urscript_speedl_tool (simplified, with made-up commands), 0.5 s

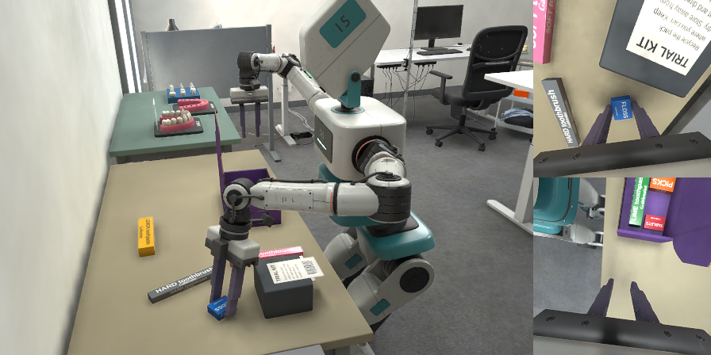R -72 515 1542, 0 100 0, -99 0 -17, 39. L -117 664 794, -19 96 -19, 68 -1 -73, 45. Base. Camera 1482, -1 41 91, 100 3 0

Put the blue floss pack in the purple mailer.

right: speedl(in_tool([0.000, 0.000, 0.000, 0.00, 0.00, 0.00]), a=5)
right: rq_move(178)
left: speedl(in_tool([-0.002, 0.000, -0.007, 0.00, 0.00, 0.00]), a=5)
left: rq_move(179)
set_base([0.000, 0.000, 0.000])
